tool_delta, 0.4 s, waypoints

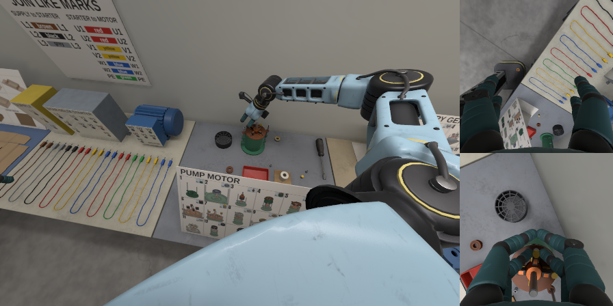R 80 542 521, -27 94 21, 54 -3 84, 0, tips 18 -6 131, 19 7 130, -19 12 131, -19 -13 131. L -495 333 75, 0 100 0, -44 0 90, 112, tips 19 66 131, 19 -66 131, -19 -66 131, -19 66 131. Base. Head -26 57. Camera 686, 0 84 54, 100 0 0

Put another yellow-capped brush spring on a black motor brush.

R497500507500500500501t500502499i500497499m500494498r500506498 L500500500 B500500500 E501500
